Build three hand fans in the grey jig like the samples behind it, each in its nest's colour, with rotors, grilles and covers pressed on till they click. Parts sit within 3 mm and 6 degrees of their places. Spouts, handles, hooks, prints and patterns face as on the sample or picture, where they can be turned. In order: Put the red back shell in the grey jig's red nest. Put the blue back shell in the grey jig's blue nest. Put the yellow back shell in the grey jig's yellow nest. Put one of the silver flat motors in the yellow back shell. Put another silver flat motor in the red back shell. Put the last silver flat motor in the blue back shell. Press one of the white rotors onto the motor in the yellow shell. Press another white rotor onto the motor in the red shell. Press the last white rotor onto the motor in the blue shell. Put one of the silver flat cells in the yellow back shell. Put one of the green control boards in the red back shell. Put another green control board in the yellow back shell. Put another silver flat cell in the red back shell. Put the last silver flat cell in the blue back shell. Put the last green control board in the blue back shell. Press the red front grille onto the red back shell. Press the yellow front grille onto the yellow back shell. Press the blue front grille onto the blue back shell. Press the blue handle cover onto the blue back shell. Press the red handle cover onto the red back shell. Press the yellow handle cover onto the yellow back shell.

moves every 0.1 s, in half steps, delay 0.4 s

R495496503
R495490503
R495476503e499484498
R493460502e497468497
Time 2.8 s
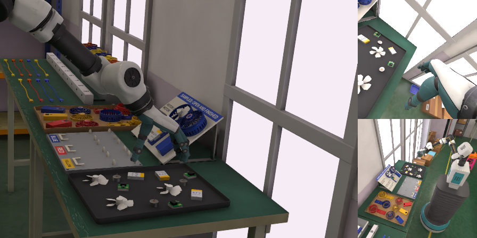C516 R497614546500600500593500537096t515488623i521606624m504606625r487607622l472604602e408523520

R494444500e498452501
R494450500e501454504
R495458503e503458505
R495462503e503462503
R497462503e503464503
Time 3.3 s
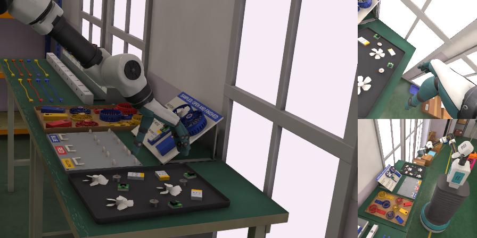C516 R497608546500600500593500537096t515488623i521606624m504606625r487607622l472604602e407519520

R496470501e504468501
R496484501e507480498
hold
hold
hold
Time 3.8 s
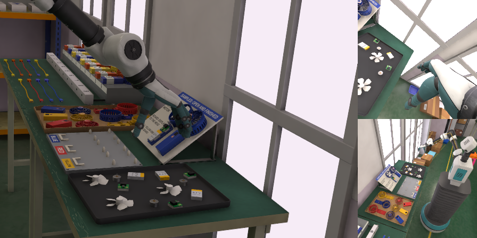C516 R497598547500600500593500537096t515488623i521606624m504606625r487607622l472604602e408507522

hold
hold
hold
R494492498
R494490490499500498500
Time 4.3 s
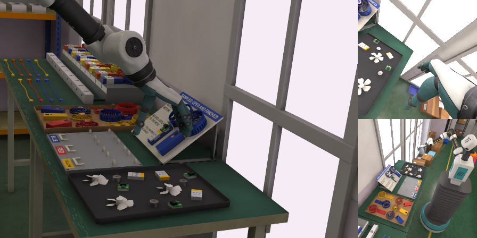C516 R497597546500600500593500537096t515488623i521606624m504606625r487607622l472604602e409504523

R495486480
R494484469497500497500
R496480462497500495500
R493480455497500495500
R492480446495502495500
R491480440
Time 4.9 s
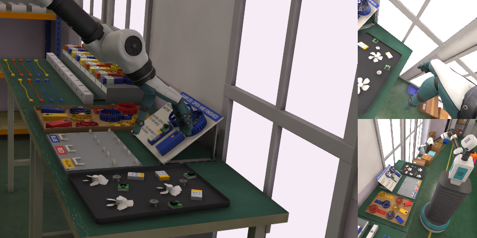C516 R497596544501600500593500537096t515488623i521606624m504606625r487607622l472604602e407505520

R488484437495500497500
R486488436495498497500
R482496435495500497500
R482502437497500497500
R481510441496498499500
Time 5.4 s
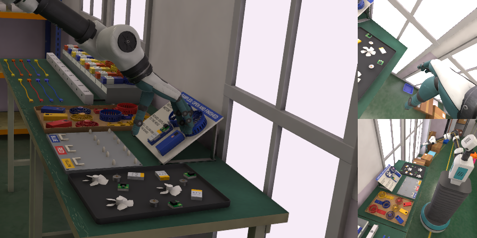C516 R497592531504600497593497536096t515488623i521606624m504606625r487607622l472604602e400510509

R481518447498496499500
R480526459498496499500
R481536470499494502500
R482542483499492504500e486590490
R485542494499492504500e492598498
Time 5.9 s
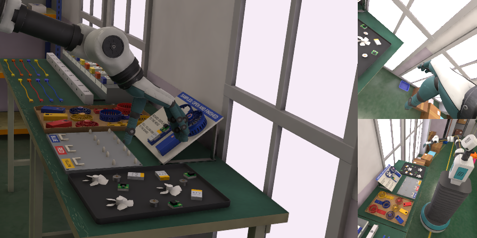C516 R494592513507600493593496537096t515488623i521606624m504606625r487607622l472604602e391526495

R489548510501490504500
R493546519501488504500
R495546534503484505500
R497542543503484503500
R501538552503484503500
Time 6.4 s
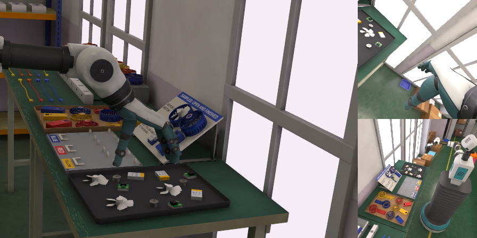C516 R490602506506600494590497543096t515488623i521606624m504606625r487607622l472604602e386550490

R503532557503484503500
R505526559503484503500
R505522559501484502500
R505516557501484502500
R506510553501484502500
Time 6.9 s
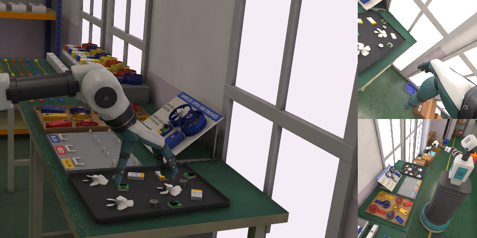C516 R490614514503600497584499554096t515488623i521606624m504606625r487607622l472604602e389572497

R504506549502486501500
R502504540502490501500
R500500529502492501500
R501498521
R499496510500498500500
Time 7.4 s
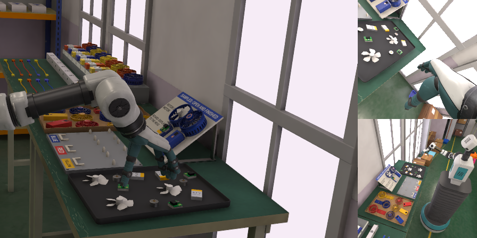C516 R492620529500600499575500566096t515488623i521606624m504606625r487607622l472604602e396585509

R497498505
hold
hold
hold
hold
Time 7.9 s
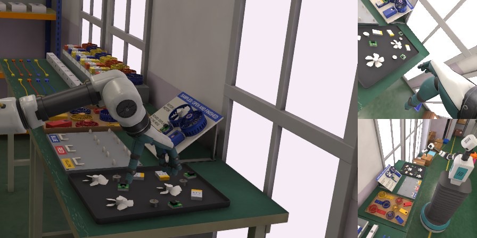C516 R492621536500600500571500571096t515488623i521606624m504606625r487607622l472604602e399588515

hold
R496492501
R495492503
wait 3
B500501501
B502507508
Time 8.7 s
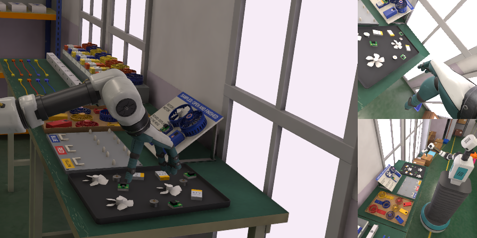C516 R492621536500600500571500571096t515488623i521606624m504606625r487607622l472604602e398588514

B506519520
B510532533
B513543544
B515552554
B516559562
B517563565
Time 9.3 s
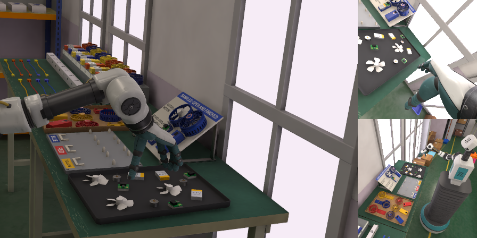C516 R494621546500600501568499573096t515488623i521606624m504606625r487607622l472604602e400588520

B517562565
B516560562
B514555557
B513546549
B510536539
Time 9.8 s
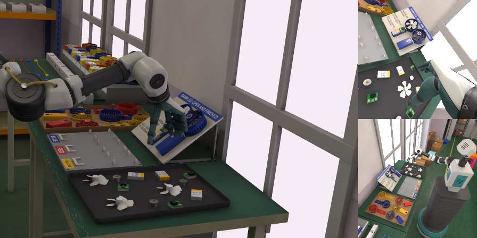C516 R498621615500600500551500586096t515488623i521606624m504606625r487607622l472604602e412588564

B507523525
B504511512
B504506508
B510511515
B519520529
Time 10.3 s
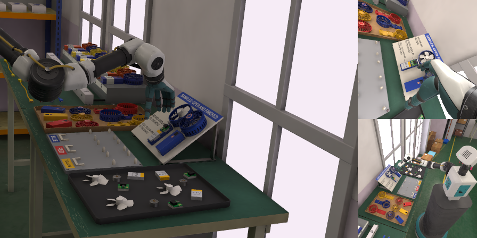C516 R489621670500600500535500594096t515488623i521606624m504606625r487607622l472604602e414588608

B528530542
B535539552
B540546560
B542549564
B542549566
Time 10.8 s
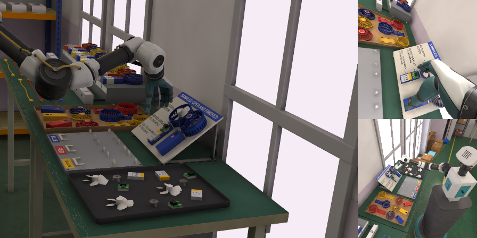C516 R488621688500600501528499596096t515488623i521606624m504606625r487607622l472604602e415588623

B541547564
B538544561
B534539554
B527531542
B521523531
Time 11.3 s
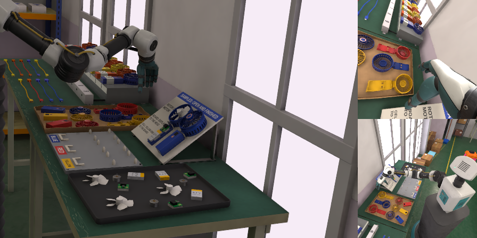C516 R472621763500600500506500600096t515488623i521606624m504606625r487607622l472604602e417588677

B511512517
hold
hold
hold
hold
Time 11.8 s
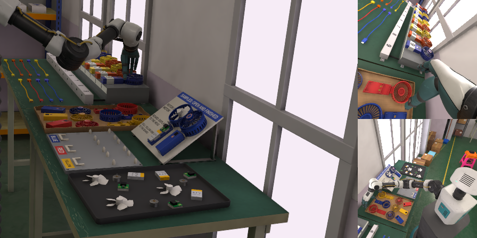C516 R450621810500600500489500599096t515488623i521606624m504606625r487607622l472604602e410588720

hold
hold
hold
hold
hold
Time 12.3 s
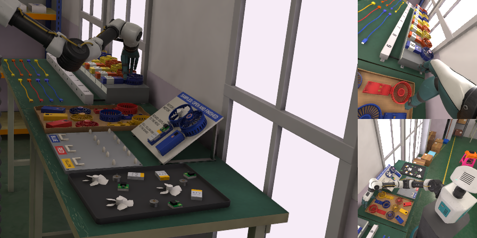C516 R451621809499600500489500599096t515488623i521606624m504606625r487607622l472604602e409588723

hold
hold
Rr500499500
Ri501500500m501500500r500482501l500495503
Ri502500500r501452490l503467506
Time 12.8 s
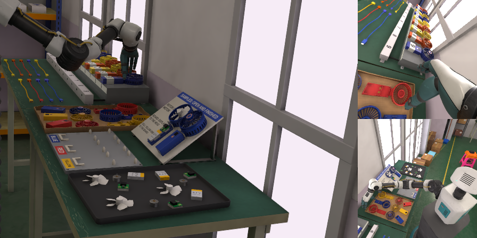C516 R451621810500600500489500599096t515488623i521606624m504606625r487607622l472604602e409588723

Rm502500500r502437461l507440489
Ri502500500r502454449l507441461
Rr502480458l502468454
Rr501497482l501493468
Rl501501490
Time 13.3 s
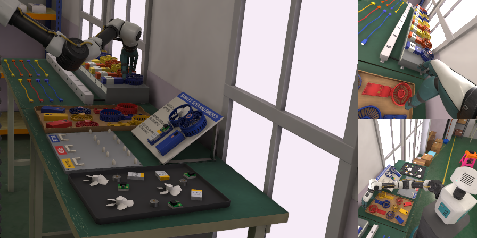C516 R451621810500600500489500599096t515488623i522605624m505606625r488573619l474585609e409588723

R498498499t500501500m500499500r500500495l501500495
R503510497
R512528493r500500498l500500498
R518554488r500500499
R522574487
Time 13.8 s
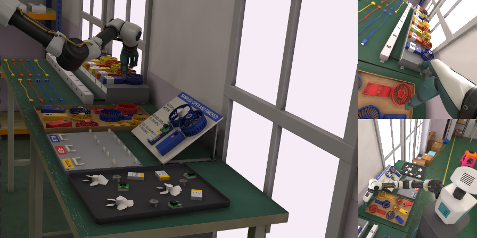C516 R451621810500600500489500599096t515488623i524605624m506606625r490540570l479539562e409588723

R517586490
R512586493
R503570497
R501548498
R499522498
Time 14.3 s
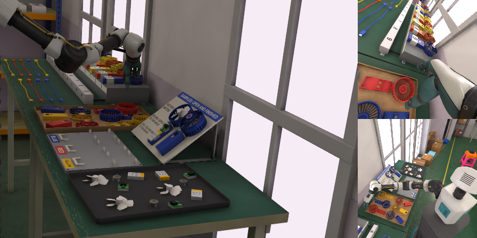C516 R455634807499600500489500599096t515489623i524605624m506606625r490540566l479539560e408591724

R497506497501500498500
hold
hold
R498494499
hold
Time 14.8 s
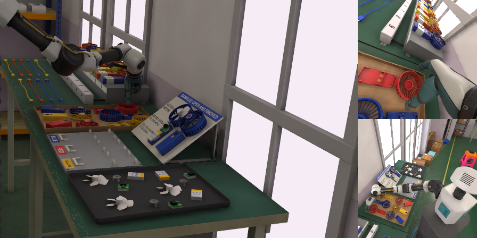C516 R457649807500600500489500599096t515489623i524605624m506606625r490540566l479539560e404595729

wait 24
R497504505
R495514509500498500500
R494520507
R496522501
R496522499
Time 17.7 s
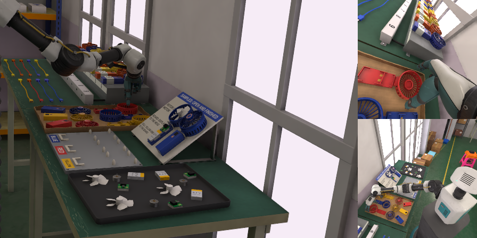C516 R457649807500600500489500599096t515489623i524605624m506606625r490540566l479539560e404595728

R496518499
R496510499
hold
R497498497
hold
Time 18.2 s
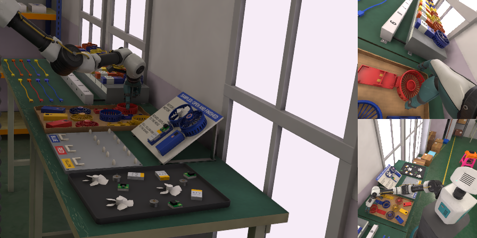C516 R456654808500600500488500599096t515489623i524605624m506606625r490540566l479539560e402596733

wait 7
Rt500505501i500496501m501496500
Rt500510501i500492501m500494500
hold
Rt500507500i500494500m500494500
Rt500501501i500494501m500498501
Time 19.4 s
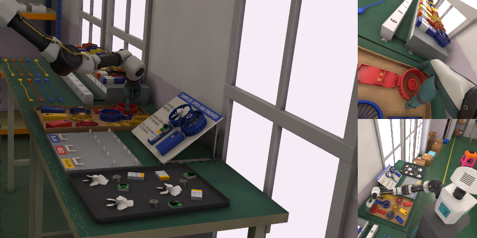C516 R456656808500600501488499599096t515489623i524605624m506606625r490540566l479539560e402596733

Rt500502501i500498501
Rt500510501i500495501m500494501r500501499l500501499
Rt501520501i499492501m500491501r500500497l501500497
Rt501526500i499488501m500487500
R496480499498500499500t502523501m500486501r500500497l501500497
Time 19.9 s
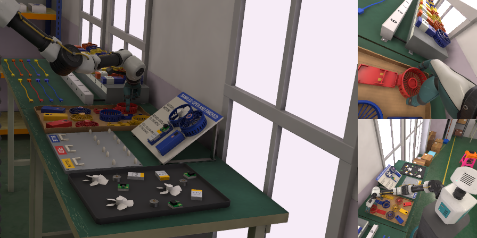C516 R456656808500600501488499599090t515496624i524599625m506603624r490540566l479539560e402596733

R496454499r500500497l501500497
R497424489498492499500i499488502r500500497
R496406470500484500500t504521500m499488500r500500497l500500498
R495406443500478500500r500500497l500500498
R493422417500472500500
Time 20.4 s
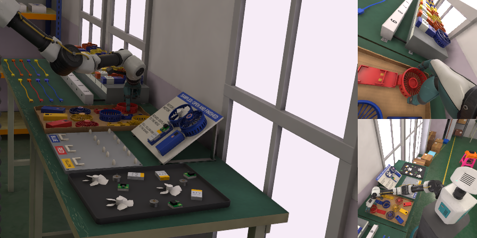C516 R456655808500600500488500599085t513500624i524597625m507603625r490540563l479539557e402596733

R493446403500468500500i498487501m500492500r500501497l500501498
R493466401501466502500
R492488421501472502500
R495504449499478502500
R496508476499488502500i499487502r499501499l500501499
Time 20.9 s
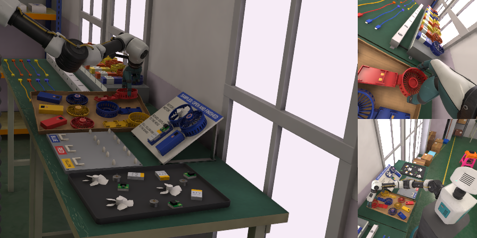C516 R456635798501600499473501596082t515502625i524598625m506598625r490540559l479539553e410587717

hold
R498498499500498500500
Rt501520500r500502499l500501499
hold
B500500498
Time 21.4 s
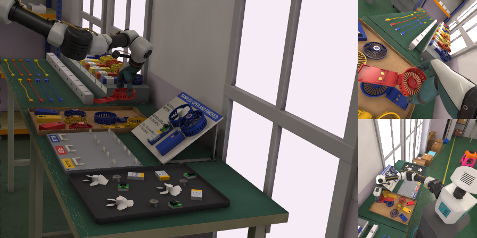C516 R455633781500600499452501588081t516502625i524598625m506598625r490541557l479540552e416574703

B500500489
B500500475
B501501460
Rt500520500 B501501448
B501501438
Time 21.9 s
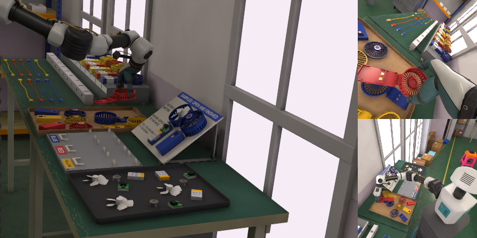C516 R455633781500600499452500588081t516502625i524598625m506598625r490543556l478542550e416574703

B500501430
B500501425
B501501425
B501501427
B501501433
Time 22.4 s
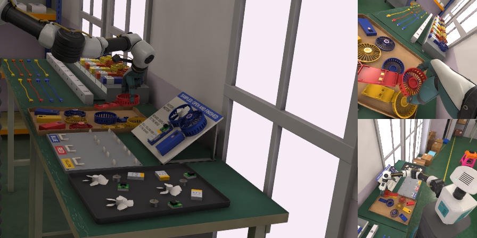C516 R461633756500600499466501594081t515502625i524598625m506598625r490543556l478542550e411574686

B500501441
B500501452
B500501464
B501500479
hold
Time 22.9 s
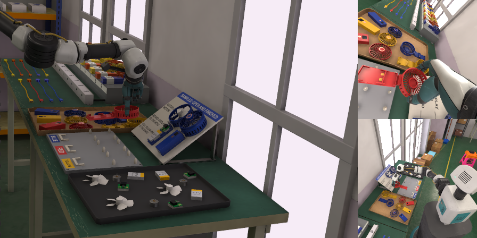C516 R463633711500600500492500600081t515501625i524598625m506598625r490543556l478542550e395574657

hold
hold
hold
hold
hold
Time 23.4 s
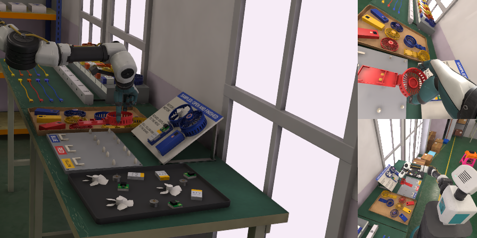C516 R460633692500600500503500600081t515501625i524598625m506598625r490543556l478542550e386574646

R489504489500492500500
R480514474500486500500
R472538457500480500500
R469556452500478500500
R476560467500484500500
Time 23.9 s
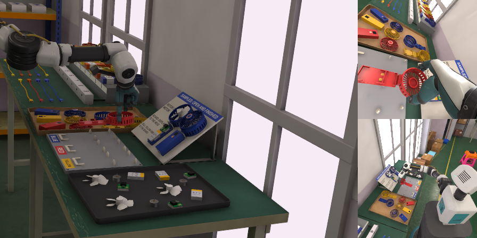C516 R460633693500600500503500600081t515501625i524598625m506598625r490543556l478542550e387574646

R487550486500492500500
R496526501
R497506503
R498496501
hold
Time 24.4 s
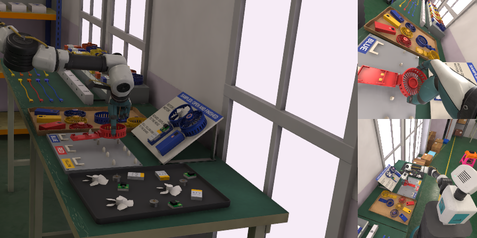C516 R455646683500600500487500599081t514501625i524598625m506598625r490543556l478542550e385579647

hold
hold
R499478496500502500500
R498468491500506500500
R499486489501506498500
R498516493500506500500
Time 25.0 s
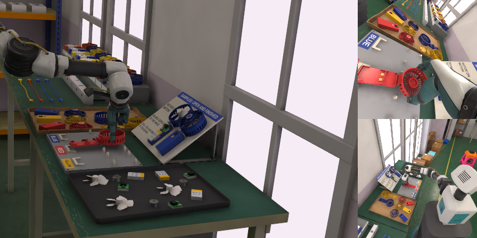C516 R455648683500600500487500599081t514501625i524598625m506598625r490543556l478542550e385580648

R497520497500504500500
hold
hold
hold
hold
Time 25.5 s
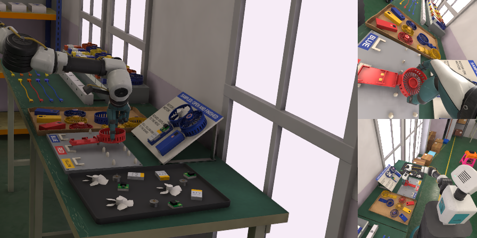C516 R455647681500600500491500600081t514501625i524598625m506598625r490543556l478542550e385577646

R498498499500498500500
R500502500498494499500
R499510502
R497518503
R496522501
R496520501500502500500
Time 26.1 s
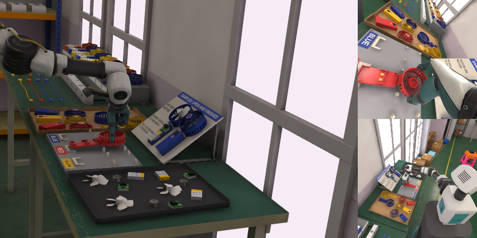C516 R455648681500600500491500600081t514501625i524598625m506598625r490543556l478542550e384578646

R498512499500508500500
R500502500500514500500
R498500499500516500500
R498500499500516500500
R498498501498502499500
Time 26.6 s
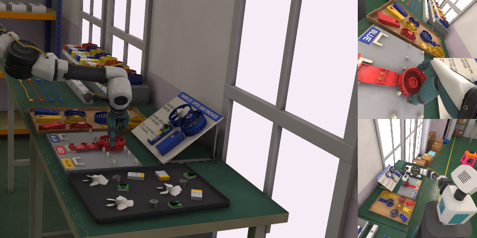C516 R455653681500600500489500599081t514502625i524598625m506598625r490543556l478542550e385583650

R499498502498490499500t505519500i498486501
R499498502500490500500
hold
hold
Rt501515500i499490501m500495500
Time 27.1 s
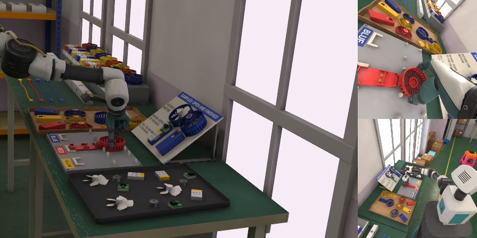C516 R455653681500600500498500600081t512502625i525598625m507598625r490543556l478542550e384581648

R498494499498500499500t500505500i500497500m500498500
Rt500499500i500501500m500501500
R498494501t500497500i500503500m500503500
Rt500496500i499502501m500505500
Rt500490499i499505500m500508500r500498504l500498504
Rt499490499m500506500r500499504l500499503
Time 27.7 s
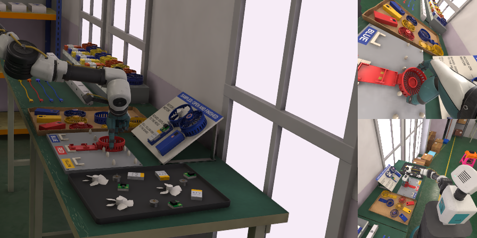C516 R455653681500600500493500600083t516500624i524598625m506598625r490543556l478542550e384582649

Ri500504499m500503500r500498507l501498506
Ri500501500l501499502
R498484501m500499500r500500504l501498503
R498466501501504498500r500500502l501499503
R496458507501516498500r500500502
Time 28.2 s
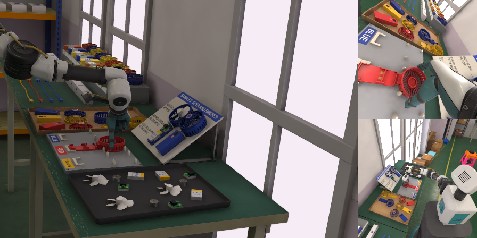C516 R455653681500600500493500600096t515489623i524605625m506606625r490541559l478540553e384582649

R494466521500534500500r500500502
R492476539500550500500r500500502
R489484555500556500500l500501501
R487488563500554500500
R490492561501548498500
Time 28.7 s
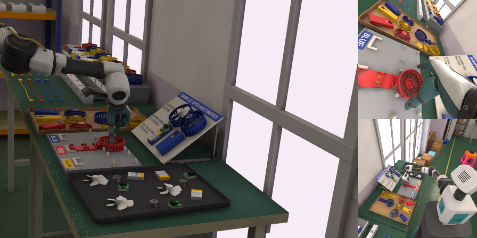C516 R455648682500600500501500600096t515488623i524605624m506606625r490541565l479538558e384577644

R491494558502542499500
R491496558502538501500
R490496560502540501500
R490496560501540498500
R491496564501544498500
